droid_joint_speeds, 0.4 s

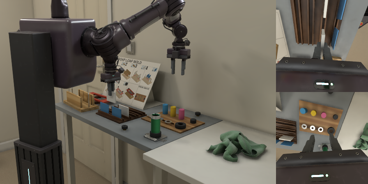R joints 133 39 -140 86 -72 33 128, 542 -319 271, 0 0 -100, 0 -100 0, 43. L joints 101 20 -114 96 -69 8 60, 472 60 121, 0 0 -100, -97 26 0, 7. Torso joints 815. Base. Camera -869 -961 570, 82 51 -25, 53 -85 0

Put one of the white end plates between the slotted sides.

[0.00, -0.01, 0.00, -0.01, 0.00, 0.01, 0.00, 0.61, 0.40, 0.60, -0.09, 0.50, -0.02, 0.07, 1.23, 1.00, -0.003, 0.000, 0.000, 0.000]
